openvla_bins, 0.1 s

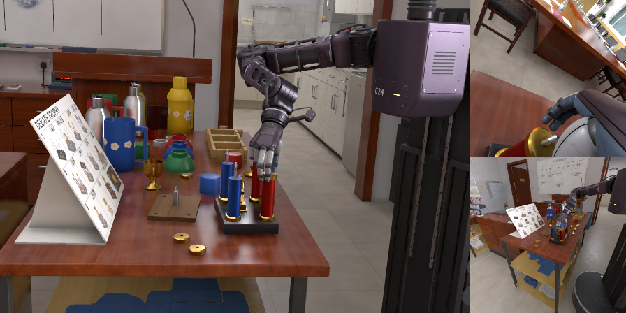R 80 40 1316, -5 97 24, -37 21 -91, 49, tips 13 8 104, 20 70 105, 5 71 105, -8 34 54, -18 32 48. Base. Camera 1245, 5 -97 -23

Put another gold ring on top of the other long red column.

128 128 128 128 128 128 157 128 128 128 128 128 128 128 128 128 128 128 128 128 128 129 128 128 128
